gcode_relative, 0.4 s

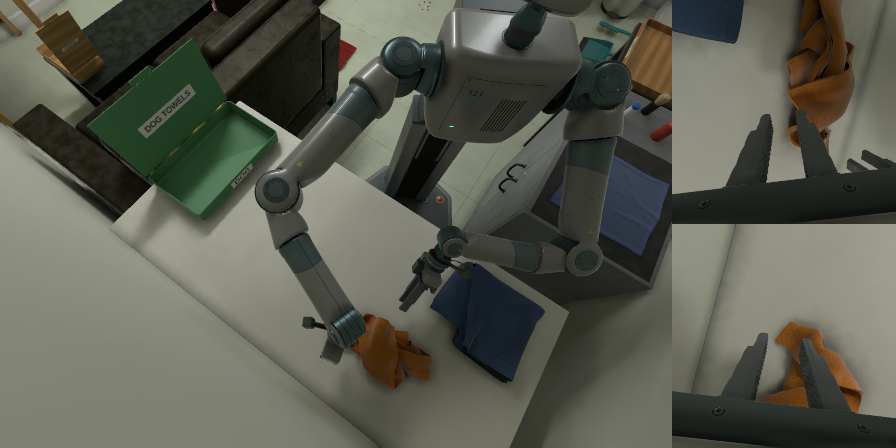R 729 -335 100, 15 -11 -98, -94 28 -17, 39. L 588 -119 77, 60 -32 -73, 75 -11 66, 29. Base. Camera 722 -350 1112, -34 -1 -94, -10 99 3

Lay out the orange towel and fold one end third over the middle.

T1 G91 G1 X4.0 Y3.3 Z-5.1 A-1.8 B3.5 C11.9 S39.3
T2 G91 G1 X-1.2 Y-0.4 Z9.5 A-8.9 B4.6 C11.5 S28.6
